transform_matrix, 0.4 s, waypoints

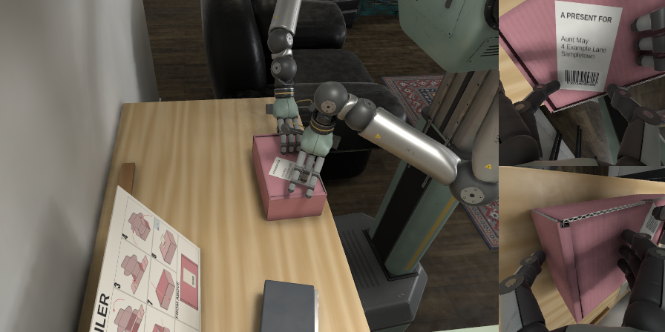R 369 -106 67, 6 59 -81, 3 81 59, 104, tips 0 -62 145, 23 60 147, 0 60 147, -23 60 146. L 354 42 116, 8 -2 -100, -51 -86 -3, 65, tips 0 45 145, 23 -103 129, 0 -38 147, -23 -102 129. Base. Camera 682 701 852, -17 -68 -72, -98 21 3
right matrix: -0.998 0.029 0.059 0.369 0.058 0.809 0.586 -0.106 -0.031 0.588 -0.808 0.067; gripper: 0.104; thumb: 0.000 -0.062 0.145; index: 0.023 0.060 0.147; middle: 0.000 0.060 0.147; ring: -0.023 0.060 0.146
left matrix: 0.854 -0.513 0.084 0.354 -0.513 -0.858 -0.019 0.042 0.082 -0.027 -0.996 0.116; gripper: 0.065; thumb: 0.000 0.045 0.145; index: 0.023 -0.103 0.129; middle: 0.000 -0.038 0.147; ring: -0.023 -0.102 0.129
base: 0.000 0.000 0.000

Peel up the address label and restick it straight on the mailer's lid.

right matrix: -0.998 0.036 0.049 0.368 0.057 0.836 0.545 -0.106 -0.021 0.547 -0.837 0.058; gripper: 0.090; index: 0.023 0.056 0.148; middle: 0.000 0.053 0.148; ring: -0.023 0.051 0.148
left matrix: 0.854 -0.513 0.084 0.355 -0.514 -0.858 -0.020 0.042 0.082 -0.026 -0.996 0.102; gripper: 0.066; thumb: 0.000 0.044 0.145; index: 0.023 -0.103 0.128; middle: 0.000 -0.041 0.146; ring: -0.023 -0.103 0.128
base: 0.001 0.000 0.000
